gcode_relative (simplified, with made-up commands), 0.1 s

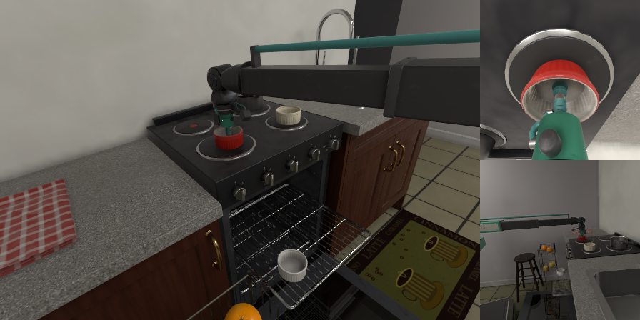R 1122 -149 935, 0 0 -100, 0 100 0, 0. Camera 654 378 1266, 55 -67 -50, -80 -60 -8

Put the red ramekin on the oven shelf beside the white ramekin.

G91 G1 X-8.4 Y0.0 Z12.6
